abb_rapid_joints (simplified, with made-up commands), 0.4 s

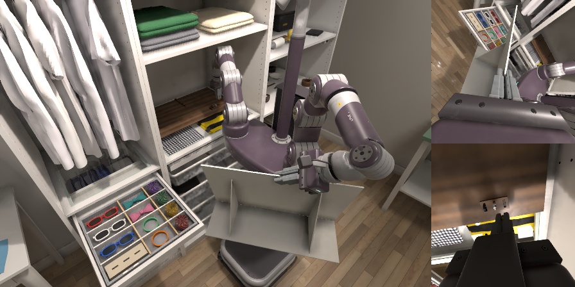R joints 119 43 12 72 0 51 -29, -189 -629 152, -2 -3 -100, -100 0 2, 5. L joints 50 -11 34 77 -138 -106 -88, 327 285 461, 23 -72 -65, -70 -59 40, 7. Torso joints 800. Base. Camera 738 547 959, -47 -62 -63, -78 62 -4
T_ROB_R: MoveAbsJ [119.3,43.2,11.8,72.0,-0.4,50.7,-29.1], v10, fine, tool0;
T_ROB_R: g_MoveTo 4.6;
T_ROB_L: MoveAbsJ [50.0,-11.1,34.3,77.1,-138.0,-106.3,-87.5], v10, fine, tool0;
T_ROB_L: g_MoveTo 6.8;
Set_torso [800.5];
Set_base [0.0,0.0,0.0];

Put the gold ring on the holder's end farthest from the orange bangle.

T_ROB_R: MoveAbsJ [119.4,43.1,11.5,72.0,-0.1,51.8,-29.4], v10, fine, tool0;
T_ROB_R: g_MoveTo 0.0;
T_ROB_L: MoveAbsJ [50.1,-10.8,34.2,76.8,-138.0,-106.6,-87.4], v10, fine, tool0;
T_ROB_L: g_MoveTo 0.0;
Set_base [0.1,0.1,0.0];
